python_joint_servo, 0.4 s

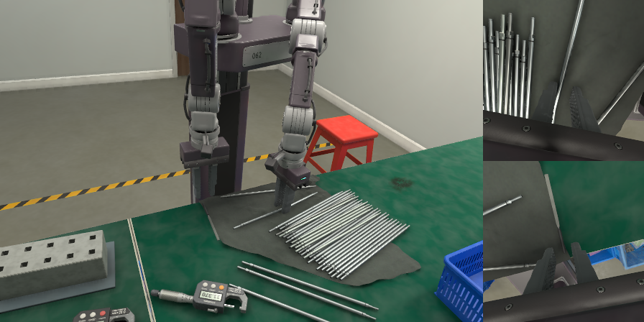R joints 41 69 124 0 -13 -23, 251 -357 816, 0 0 -100, -32 -95 0, 26. L joints -49 102 30 0 48 -49, 375 -180 763, 0 0 -100, -99 15 0, 22. Torso joints 792. Camera 803 -750 1358, -61 57 -55, 65 76 6
right.servo_j([0.723, 1.204, 2.168, -0.003, -0.231, -0.393])
right.gripper.move(0.026)
left.servo_j([-0.860, 1.780, 0.516, 0.003, 0.846, -0.859])
left.gripper.move(0.022)
torso.move(0.792)

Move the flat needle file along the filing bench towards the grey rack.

right.servo_j([0.715, 1.224, 2.161, 0.006, -0.245, -0.392])
left.servo_j([-0.861, 1.777, 0.527, 0.001, 0.835, -0.856])
